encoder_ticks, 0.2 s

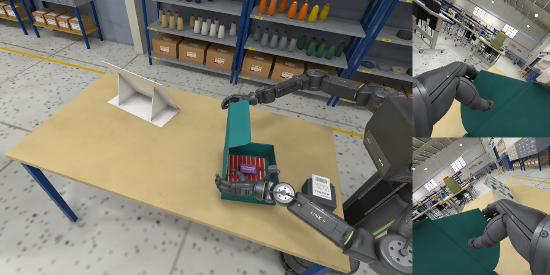R joints 75 49 -81 86 19 -23 143, 720 -190 253, 56 77 -31, 81 -59 0, 52, tips 13 7 105, 18 72 105, 3 72 105, -10 72 102, -23 73 92. L joints 74 48 -79 86 19 -24 142, 720 184 256, 56 -77 -31, -81 -59 0, 51, tips 13 -7 105, 18 -71 105, 3 -72 105, -11 -73 102, -24 -74 91. Torso joints 715. Base. Camera 788 648 906, 2 -70 -72, -99 -10 7
2896,2603,1128,3025,2268,1784,3676,52,13,7,105,18,72,105,3,72,105,-10,72,102,-23,73,92,2887,2596,1145,3030,2268,1770,3665,51,13,-7,105,18,-71,105,3,-72,105,-11,-73,102,-24,-74,91,715,0,0,2048

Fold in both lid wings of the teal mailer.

2896,2602,1129,3027,2267,1782,3677,52,13,7,105,18,72,105,3,72,105,-10,72,102,-23,73,92,2888,2596,1145,3029,2269,1771,3664,52,13,-7,105,18,-72,105,3,-72,105,-11,-72,102,-23,-74,91,715,0,0,2048
